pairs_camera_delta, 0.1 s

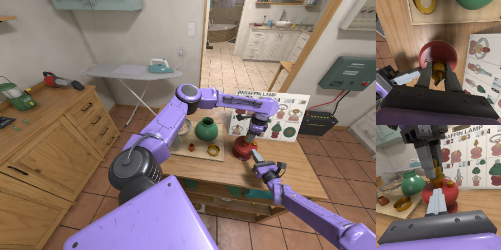R 341 143 674, -16 -65 74, 99 -12 12, 0. L 327 67 693, 0 69 73, 38 -67 64, 33. Base. Head 57 46. Camera 689, 0 -70 -72

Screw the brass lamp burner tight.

R: position x=+0 y=-1 z=+1 grip=+1 | L: position x=+1 y=+3 z=-2 rotation rx=-0.5 ry=+26.5 rz=+27.3 grip=-33 | base forward=+0 left=+0 turn_left=+0.0
